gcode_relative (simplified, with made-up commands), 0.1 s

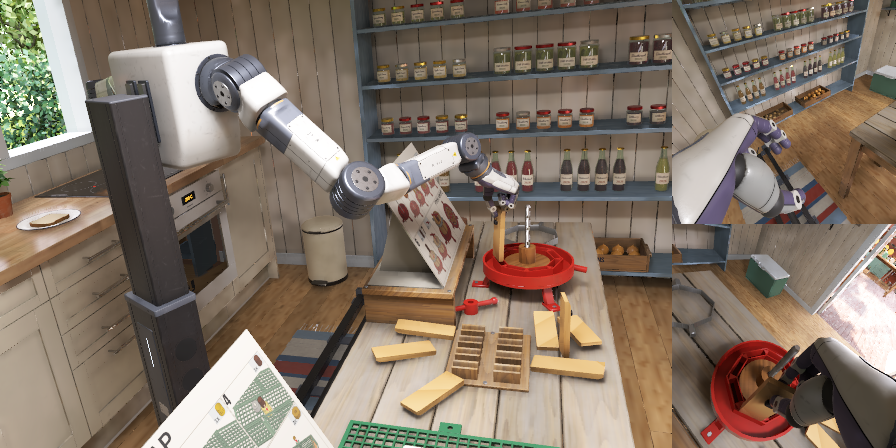R 582 -540 225, 12 11 -99, 75 -66 2, 1, tips 15 35 124, 16 57 126, 7 44 66, -10 42 59, -22 41 53. L 520 316 421, 20 -46 -86, -97 -20 -12, 53, tips 15 -13 124, 24 -81 126, 7 -81 125, -10 -40 66, -21 -39 60. Base. Camera -675 -1285 744, 64 69 -34, 71 -70 -11

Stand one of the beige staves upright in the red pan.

T1 G91 G1 X-0.1 Y-0.7 Z-2.4 A-0.2 B-0.1 C-0.4 S0.0
T1 M100 (little) -0.1 1.0 -1.0
T2 G91 G1 X0.0 Y0.0 Z0.0 A0.0 B0.0 C0.0 S53.1
